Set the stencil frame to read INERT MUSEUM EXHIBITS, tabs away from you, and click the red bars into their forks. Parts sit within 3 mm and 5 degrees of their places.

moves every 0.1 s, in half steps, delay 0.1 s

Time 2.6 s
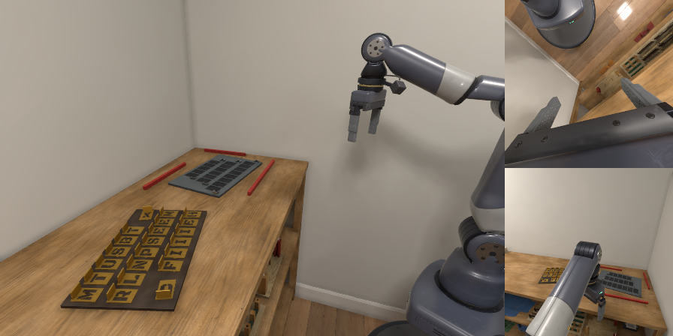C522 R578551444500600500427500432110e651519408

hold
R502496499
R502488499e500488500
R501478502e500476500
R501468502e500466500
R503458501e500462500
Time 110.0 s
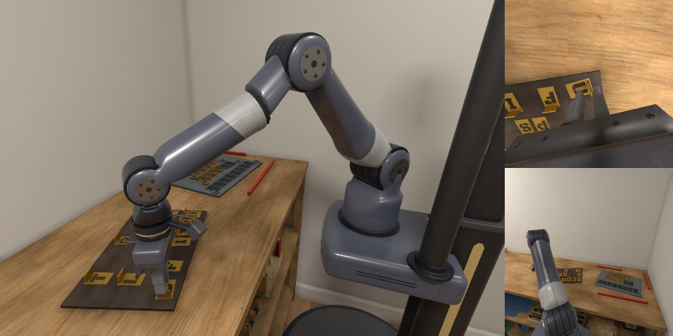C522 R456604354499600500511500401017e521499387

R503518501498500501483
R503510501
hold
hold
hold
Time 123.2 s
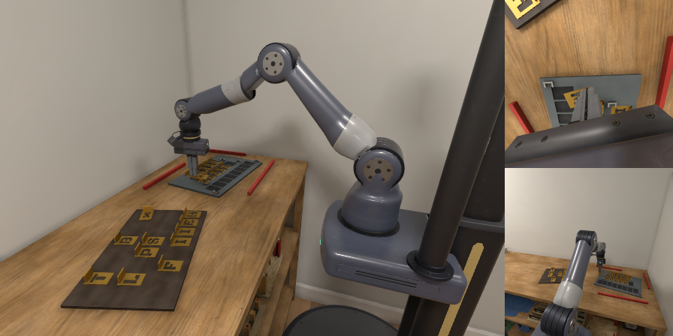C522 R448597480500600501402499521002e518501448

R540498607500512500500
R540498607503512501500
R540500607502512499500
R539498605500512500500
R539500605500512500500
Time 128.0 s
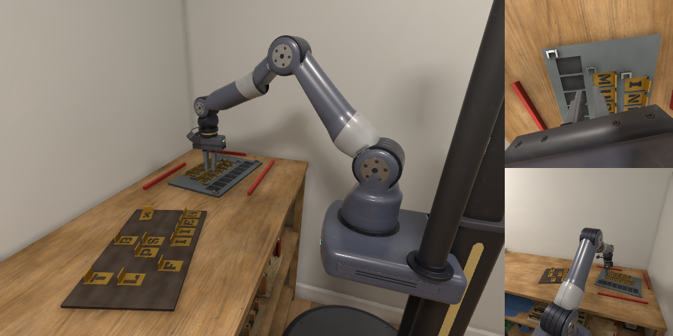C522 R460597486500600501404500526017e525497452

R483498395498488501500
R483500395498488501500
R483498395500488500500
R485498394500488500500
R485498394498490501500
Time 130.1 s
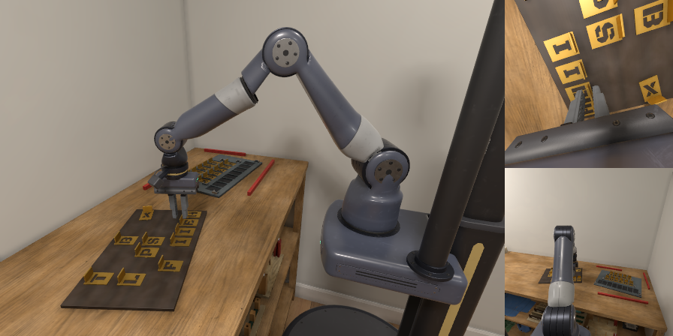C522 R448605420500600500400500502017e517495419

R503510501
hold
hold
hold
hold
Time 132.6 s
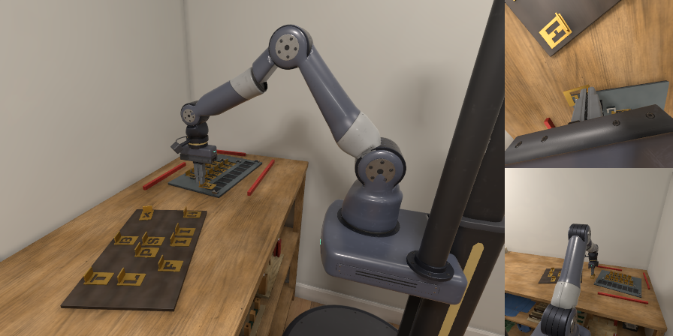C522 R456597464500600500406500534002e524492438

R515518568503516501500
R511520546500510500500
R506520526500506500500
R503512512
hold
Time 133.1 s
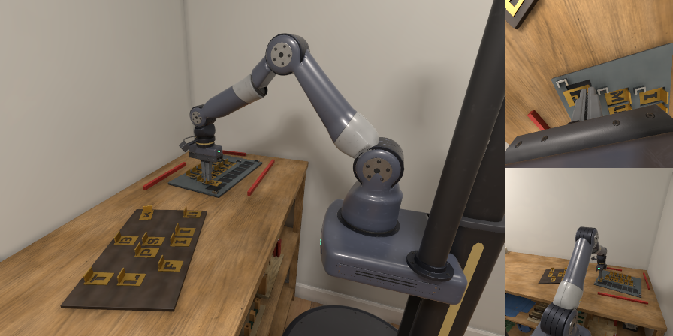C522 R459602478500600501410499544002e523496447

hold
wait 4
R501498497
hold
hold
hold
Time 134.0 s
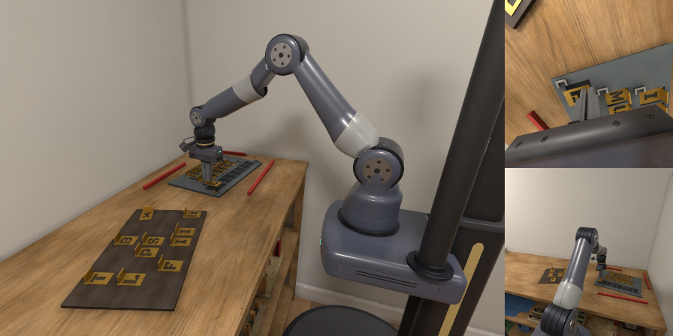C522 R459602478500600501410499544002e523496447

R502510499
R502520499
R502524499
R502518499
R502516499
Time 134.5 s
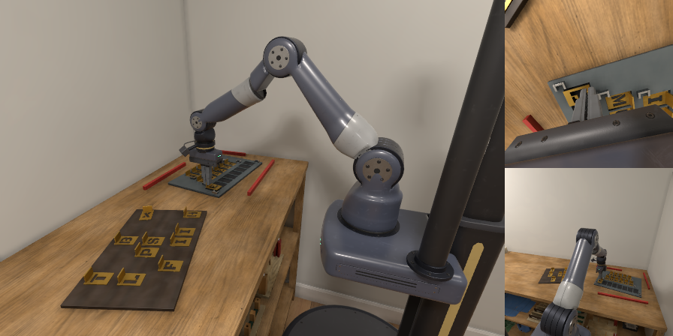C522 R459606477500600501410499544002e522498447

R502512499
hold
R503500501
hold
hold
R502498499500500500515
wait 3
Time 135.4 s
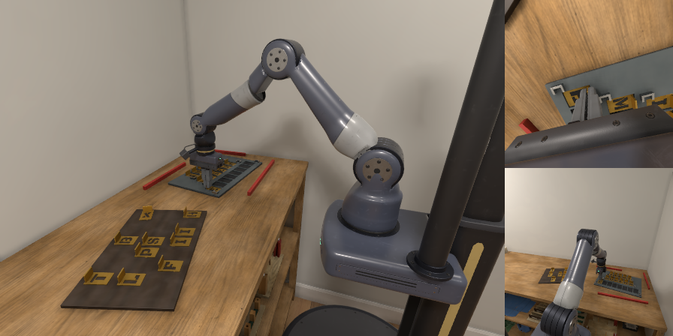C522 R459609477500600501410499544002e521499448

hold
hold
hold
hold
R502496499
R502474499
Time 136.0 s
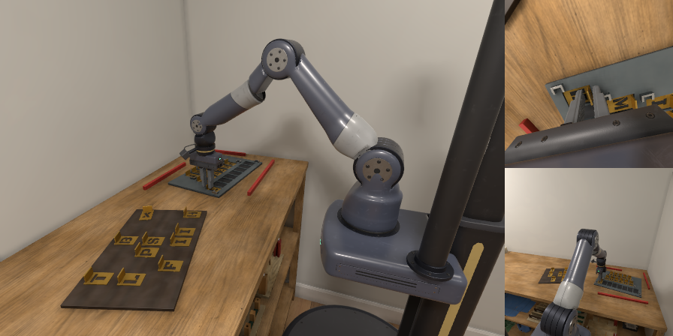C522 R459609477500600501410499544017e521499448

R500450500
R494444496500506500500
R486454489500514500500
R474470482498524501500
R465484477498532501500
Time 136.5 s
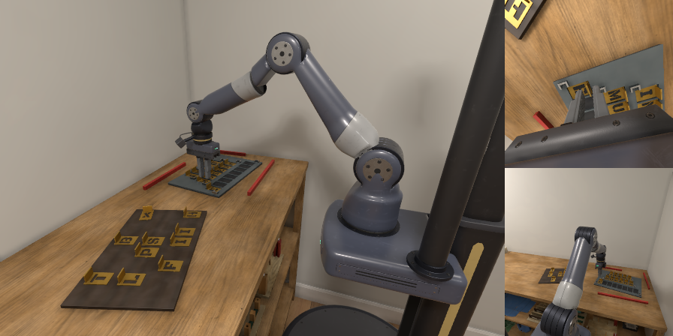C522 R456598476500600501414499550017e523495445

R462494476500534500500
R459496475500534500500
R460500477500534500500
R461500474501536502500
R461498474501536502500
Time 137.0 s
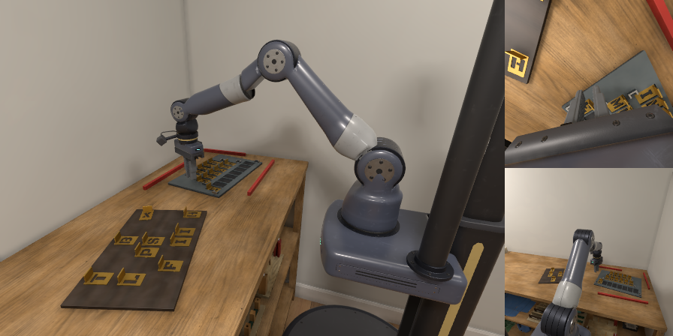C522 R445597469500600501434500575017e518500443

R461496474498534501500
R462500476498534501500
R462500476501534502500
R461500474501534502500
R462502476500534500500
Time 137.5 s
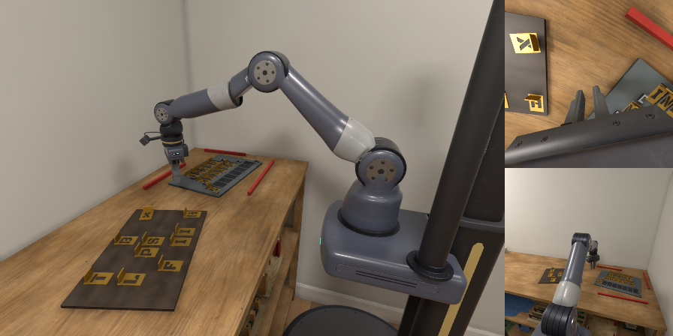C522 R433597461499600501465499594017e510508439

R466504479500530500500
R473508484500524500500
R484510490498516501500
R492510493498508501500
R496506497501504502500
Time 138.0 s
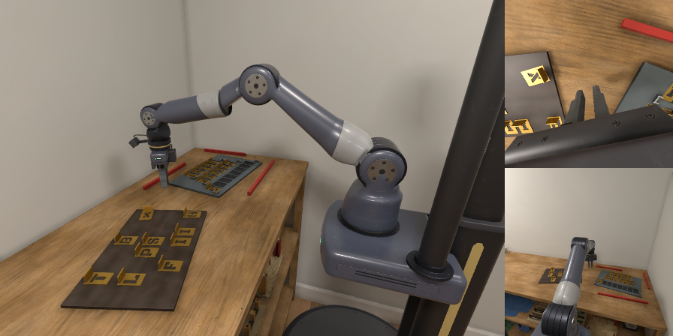C522 R427599458500600500483500599017e506514438

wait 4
R503498501
hold
hold
R503498501 B500504500
B500517500
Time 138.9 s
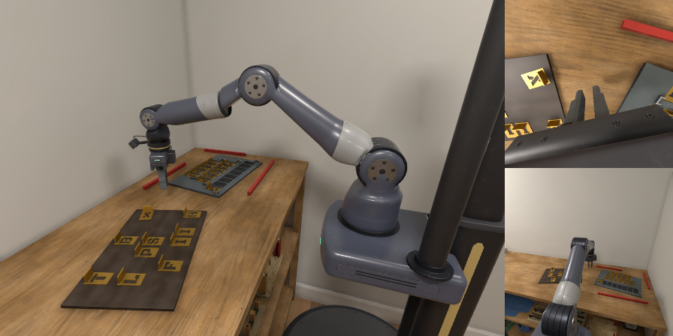C522 R426600457499600501484499599017e505514438

B500533500
B500544500
B499546501
B499539501
B500525500
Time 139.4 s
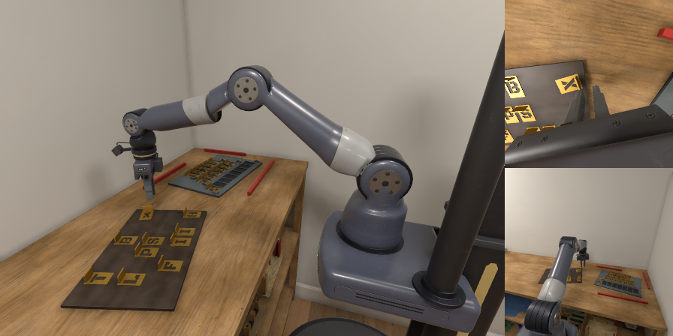C522 R420600438499600501484499599017e500514421

hold
hold
hold
hold
R501498497
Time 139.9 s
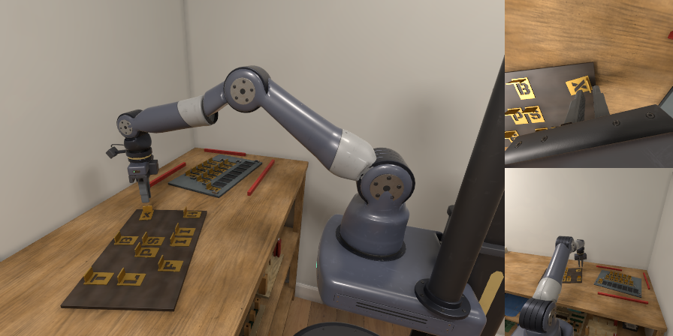C522 R419600435499600501484499599017e498514416

hold
hold
R501520502
R502542504
R502540504
R501522502
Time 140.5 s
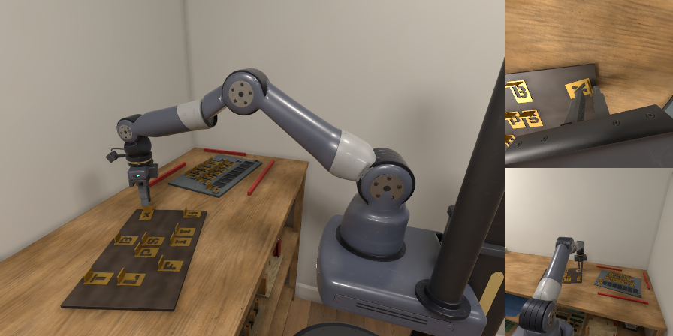C522 R419605436499600501484499599017e497517416

R500508500498500501500
hold
R503498501500500500500
R503498501500500500483
hold
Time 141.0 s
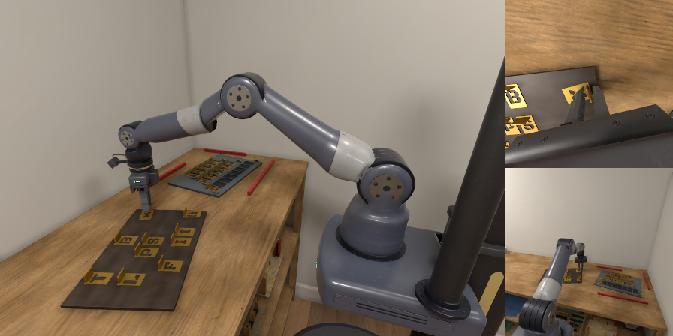C522 R419607436499600500484500599017e496518416

R503500501
hold
hold
hold
R502478499
R505456502500498500500
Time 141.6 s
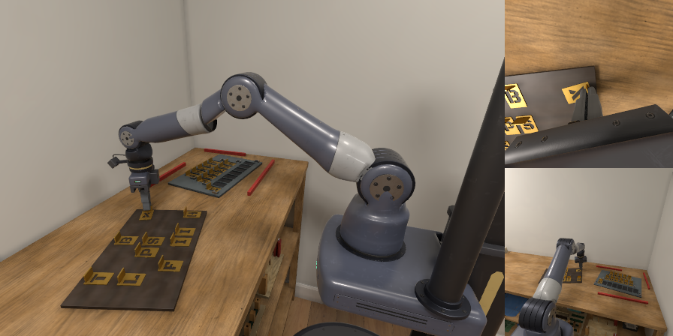C522 R419607436499600500484500599002e496518416

R512446512500494500500
R525458526500486500500
R539472546500476500500
R553484561500470500500
R558492566500466500500
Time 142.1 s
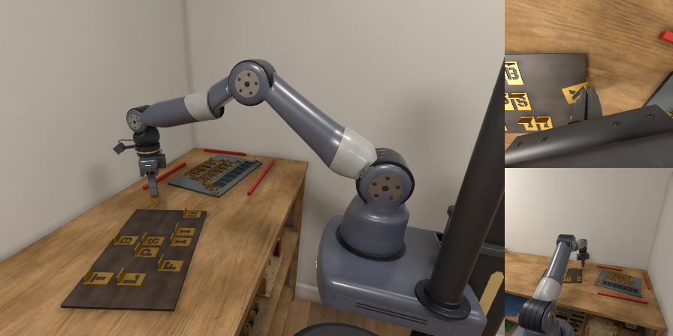C522 R425597443499600500471500596002e501511418

R559496565500466500500
R559498565500466500500
R559498565500466500500
R559498565500464500500
R560500567500464500500
